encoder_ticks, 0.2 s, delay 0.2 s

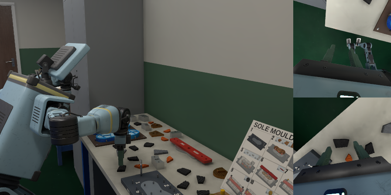R joints 105 115 -75 135 95 -86 60, 259 -486 41, -1 0 -100, 63 77 -1, 69. L joints 136 62 -85 134 108 -98 -123, 362 250 124, 0 0 -100, -28 -96 0, 44. Torso joints 355. Base. Camera -440 -1464 584, 64 74 -21, 75 -66 -1
3242,3361,1198,3588,3132,1065,2729,69,3594,2757,1083,3572,3278,933,649,44,355,0,0,2048

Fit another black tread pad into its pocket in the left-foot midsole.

3239,3360,1144,3593,3093,1107,2736,68,3595,2757,1084,3572,3278,933,649,44,355,0,0,2048
